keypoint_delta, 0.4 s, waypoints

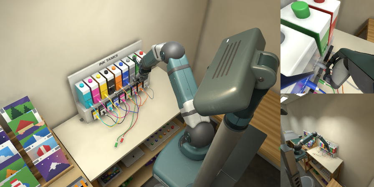R -26 1047 1065, -64 77 -2, 63 54 55, 0, tips 14 39 105, 19 53 108, 7 45 63. Base. Camera 1197, 0 74 68, 100 -1 0

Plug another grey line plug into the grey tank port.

R497498504497498499502503505t506513492i503486490m500500501 B500500500
